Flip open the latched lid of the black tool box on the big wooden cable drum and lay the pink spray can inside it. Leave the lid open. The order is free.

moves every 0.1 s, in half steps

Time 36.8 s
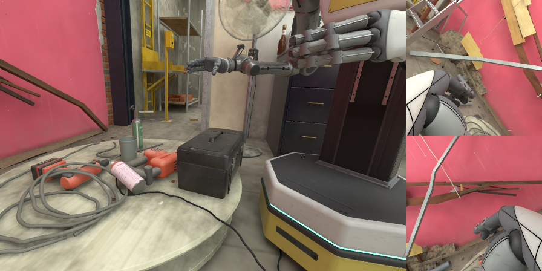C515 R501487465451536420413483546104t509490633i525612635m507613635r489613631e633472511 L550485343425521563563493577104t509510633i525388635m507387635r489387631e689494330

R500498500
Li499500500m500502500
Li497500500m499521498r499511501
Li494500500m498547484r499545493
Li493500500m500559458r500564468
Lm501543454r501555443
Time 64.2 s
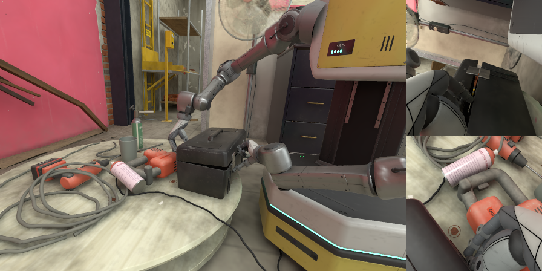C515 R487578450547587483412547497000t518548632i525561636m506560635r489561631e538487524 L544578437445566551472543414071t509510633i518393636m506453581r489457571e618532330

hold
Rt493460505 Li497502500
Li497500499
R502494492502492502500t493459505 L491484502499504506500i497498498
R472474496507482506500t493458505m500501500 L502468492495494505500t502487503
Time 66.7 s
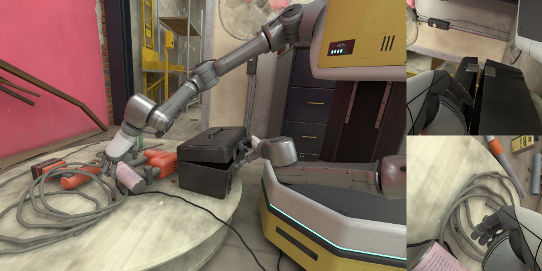C515 R437577407485579560441541431078t511504634i525598635m506598635r489598631e505495463 L545574435441566547476541412069t509510633i516397636m506453581r489457571e618530325

hold
R502498500500500500500
hold
hold
Li499498500
hold
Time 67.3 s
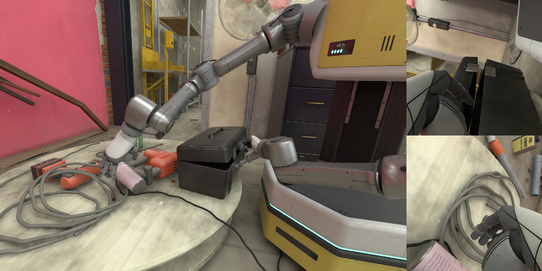C515 R437577407484579560441541430078t511504634i525598635m506598635r489598631e505496463 L545574435441566547476541412069t509510633i516397636m506453581r489457571e618530325

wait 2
Li499497499
Li499496498
Li499495498
Li499494498
hold
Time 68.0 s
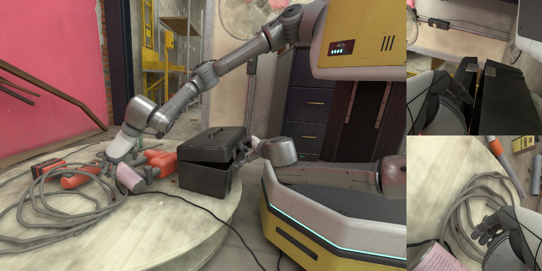C515 R437577407484579560441541430078t511504634i525598635m506598635r489598631e505496463 L545574435441566547476541412070t509510633i516394636m506453581r489457571e618530325

hold
Li499497499
hold
Li499498499
Li499499500
hold
Li499500500
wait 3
Li499500500
hold
hold
Li499501500
hold
hold
Li498500500
R500500502t500501500i500499500m500499500r500499500
R497524522t500502500r500498500 Li498500500
R494556546502500502500t500511500i499494500m500497500
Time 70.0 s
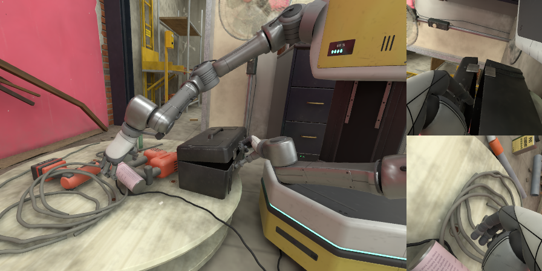C515 R437579409484579560441541430077t511504634i525598635m506598635r489598631e506496463 L545574435441566547475541412069t509510633i517397637m506453581r489457571e618530325

R492570556t500502500i500498500m500498500
R490560547t500508500i500495500m500497500
R493544535t499496500i500501500m500499500 Li498499499
R494530527
R497516516m500501500
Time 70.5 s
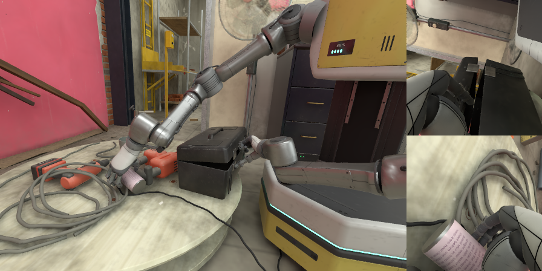C515 R434593420484578560441541431070t512508634i525594636m506595635r489597631e510502464 L545574435441566547475541412069t509510633i517397636m506453581r489457571e618530325

Ri500501500
Ri500501500 Li498500500
Rt500499500i500499500m500499500r500499500
Ri500496500m500495500r500496500
Rr500495500
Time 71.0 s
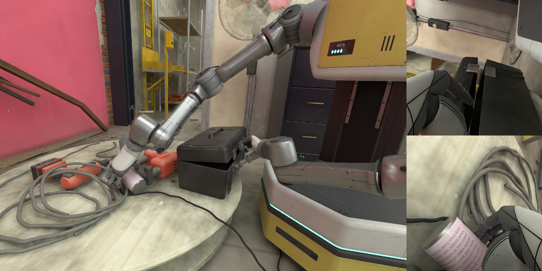C515 R434594420484578560441541431073t511505634i525594635m506594635r489595631e510502464 L545574435441566547475541412069t509510633i517397636m506453581r489457571e618530325

Ri500495500m500495500r500495500
Ri500495500m500495500r500495500
Ri500495500m500495500r500495500
Ri500495500m500495500r500495500
Ri500495500m500495500r500495500
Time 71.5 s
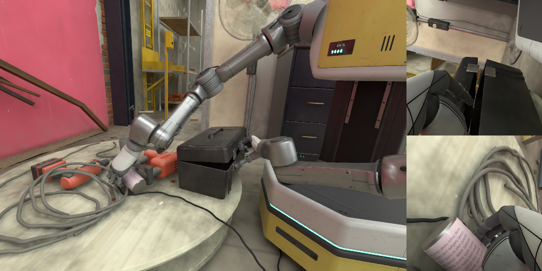C515 R434594420484578560441541431067t511504634i525587636m506587636r489588631e510502464 L545574435441566547475541412068t509510633i517398636m506453581r489457571e618530325

Ri500495500m500499500r500495500
Rt500503500i500499500m500499500r500494500
Rt501513500i500495499m500497499
Rt501524499i499489498m500494498
Rt502534496i499483497m500491498r500495499
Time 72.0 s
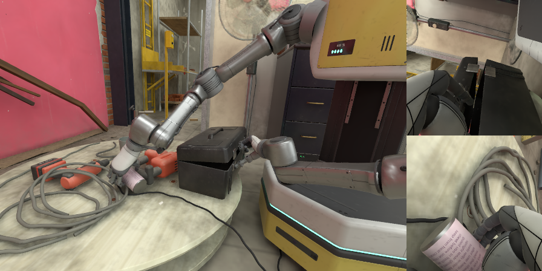C515 R434594420484578560441541431058t512509634i525582635m506584635r489582632e510502463 L545574435441566547475541412068t509510633i517398636m506453581r489457571e618530325

Rt502530496r500495499
Rt502532494i499480496m500488498r500495499
Rt502532494m500488498
Rt502533494i498480496m500488498
Rt502534494i498481496
Rt502534494r500496499
Rt503534494i498482496
Rt503534494
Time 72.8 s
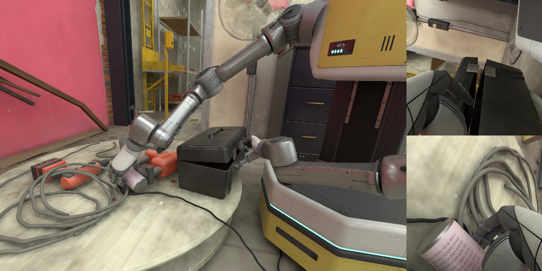C515 R434594420484578560441541431054t512510634i525580635m507580635r489579631e510502463 L545574435441566547475541412068t509510633i517398636m506453581r489457571e618530325

Rt503534494
Rt503534494
Rt503534494
Rt503534494
Rt503534494
Rt503534494
Rt503534494
Rt503534494
Rt503534494r500497500
Rt503534494
Rt503534494
Rt503534494r500496499
Rt503534494
Rt503534494
Rt503534494
Rt503534494 Li499500500
Rt503534494
